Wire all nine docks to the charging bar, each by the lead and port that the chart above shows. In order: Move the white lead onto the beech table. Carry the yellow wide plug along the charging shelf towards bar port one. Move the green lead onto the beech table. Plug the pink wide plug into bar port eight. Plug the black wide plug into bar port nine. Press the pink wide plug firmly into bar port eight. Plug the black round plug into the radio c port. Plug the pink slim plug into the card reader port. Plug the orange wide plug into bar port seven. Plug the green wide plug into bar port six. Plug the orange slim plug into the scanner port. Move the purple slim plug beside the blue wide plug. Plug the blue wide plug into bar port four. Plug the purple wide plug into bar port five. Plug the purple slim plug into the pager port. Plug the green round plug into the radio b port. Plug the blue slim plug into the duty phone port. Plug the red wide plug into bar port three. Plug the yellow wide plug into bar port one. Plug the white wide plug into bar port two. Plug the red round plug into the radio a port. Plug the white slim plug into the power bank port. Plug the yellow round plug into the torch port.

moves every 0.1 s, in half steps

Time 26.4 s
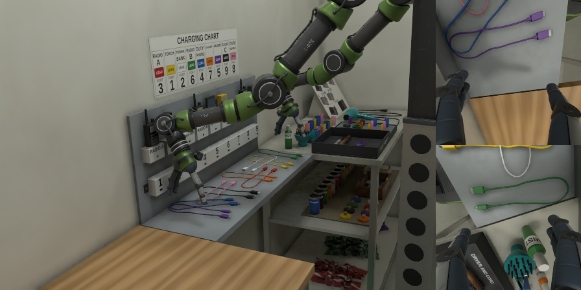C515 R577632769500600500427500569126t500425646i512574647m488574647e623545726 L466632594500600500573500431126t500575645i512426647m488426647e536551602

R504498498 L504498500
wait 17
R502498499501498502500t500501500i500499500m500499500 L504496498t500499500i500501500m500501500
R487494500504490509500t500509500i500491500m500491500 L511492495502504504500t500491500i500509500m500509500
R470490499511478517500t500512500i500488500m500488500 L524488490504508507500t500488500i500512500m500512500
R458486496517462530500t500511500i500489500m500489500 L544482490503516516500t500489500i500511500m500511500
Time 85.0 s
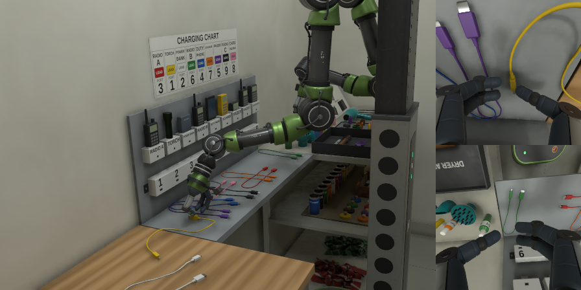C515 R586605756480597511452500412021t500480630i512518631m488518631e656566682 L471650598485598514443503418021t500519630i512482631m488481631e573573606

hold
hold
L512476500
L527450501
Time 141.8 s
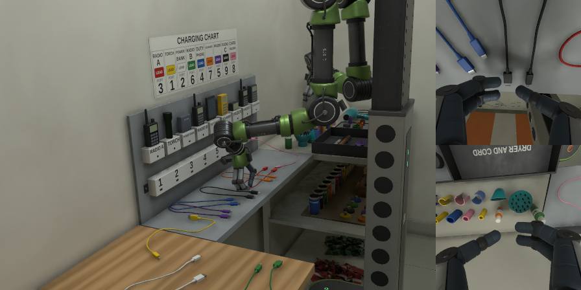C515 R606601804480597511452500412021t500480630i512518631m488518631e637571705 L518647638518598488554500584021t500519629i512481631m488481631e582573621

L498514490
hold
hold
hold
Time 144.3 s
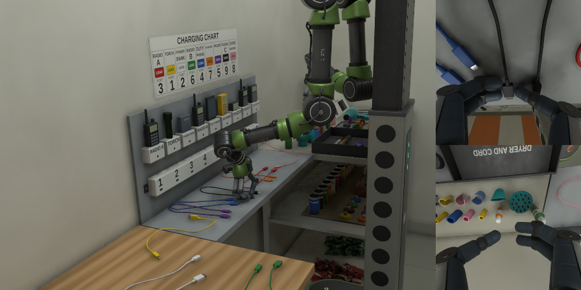C515 R606601804480597511452500412021t500480630i512518631m488518631e637571705 L518655638517598488561499579015t500517629i512484629m488485631e579573622

Lt500496501i500504502m500505500
Lt500496500i500504501m500505499
Lt500501500i500504501m500500499
Lt500499500i500499501m500501499
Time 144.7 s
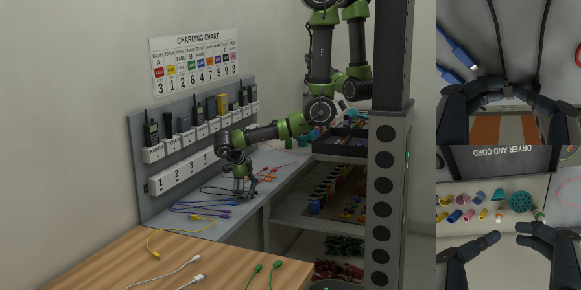C515 R606601804480597511452500412021t500480630i512518631m488518631e637571705 L518655638517598488561499579012t500515629i512487630m488486631e579573622

Lt500493496i500504499m500506497
Lt500486491i500508496m500512494
Lt500482487i500513493m500515491
Li500512494
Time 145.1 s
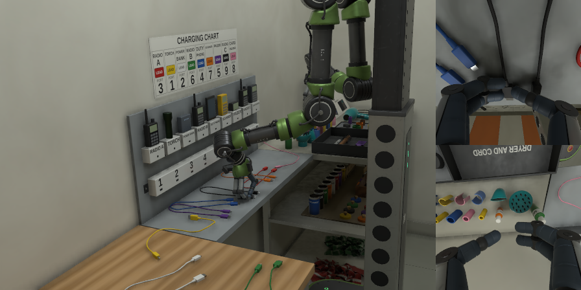C515 R606601804480597511452500412021t500480630i512518631m488518631e637571705 L518655638517598488561499579008t500512626i512488628m488487630e579573622

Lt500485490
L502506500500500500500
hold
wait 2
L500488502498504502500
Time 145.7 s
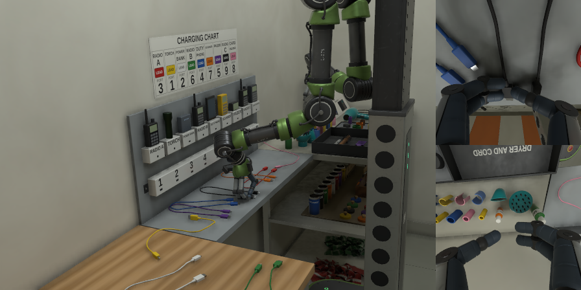C515 R606601804480597511452500412021t500480630i512518631m488518631e637571705 L518655638517598488561500579008t500512626i512488628m488487630e579573622

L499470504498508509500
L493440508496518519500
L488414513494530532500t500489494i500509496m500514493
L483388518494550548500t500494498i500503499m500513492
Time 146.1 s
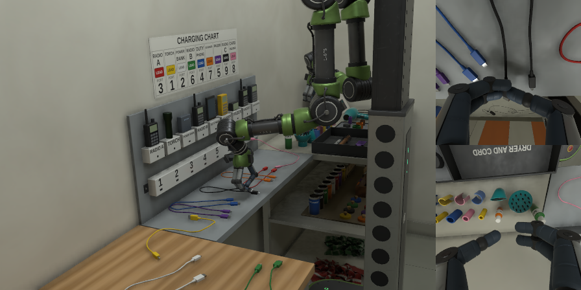C515 R606601804480597511452500412021t500480630i512518631m488518631e637572705 L516645639502599484569510571000t500506623i512496625m488484634e584572621

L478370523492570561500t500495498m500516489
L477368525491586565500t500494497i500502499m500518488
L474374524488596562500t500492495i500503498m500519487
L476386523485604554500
